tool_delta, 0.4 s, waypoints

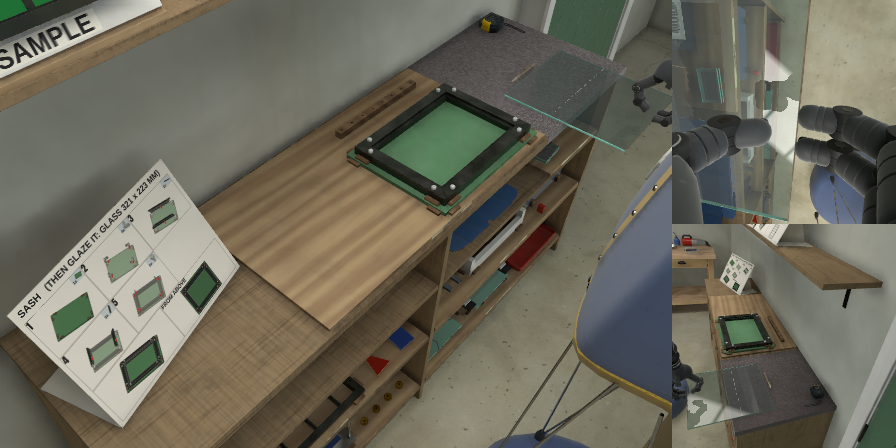R 859 1092 1446, -13 98 13, 72 19 -67, 20, tips 0 -22 159, 15 20 160, -15 21 160. Base. Camera 1124, 0 73 69, 100 0 0

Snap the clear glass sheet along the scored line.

R500498501499500500501t500499500i500500500m500500500 B500500500
